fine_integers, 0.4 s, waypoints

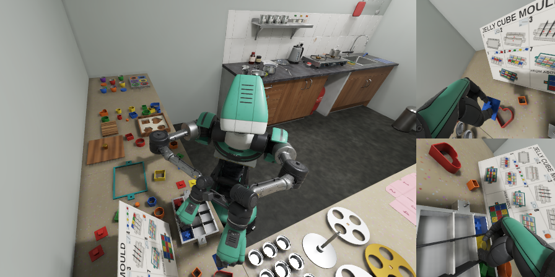R 605 -122 33, -3 -28 -96, 100 -7 -1, 8, tips 16 29 124, 15 61 125, 7 44 66, -10 42 58, -22 41 53. L 739 64 199, -1 1 -100, -100 0 1, 4, tips 15 -33 124, 16 -60 125, 7 -45 62, -10 -43 56, -22 -41 51. Base. Camera 967 44 854, -74 -20 -64, -31 95 7
60523,-12226,3310,21452,20089,-3206,824,1553,2932,12432,1542,6110,12529,690,4403,6552,-1027,4223,5803,-2177,4080,5287,73918,6360,19938,-22222,22204,152,403,1457,-3349,12417,1553,-6039,12535,673,-4466,6250,-1012,-4309,5591,-2204,-4136,5091,0,0,0

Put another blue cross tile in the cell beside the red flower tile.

60561,-12204,3355,21452,20092,-3212,1129,1543,2634,12454,1557,6335,12546,687,4402,6538,-1027,4223,5903,-2143,4082,5285,73935,6366,19931,-22223,22207,152,0,1528,-4377,12118,1703,-4896,12163,665,-4469,6330,-1034,-4253,5638,-2172,-4134,5084,-13,-4,0
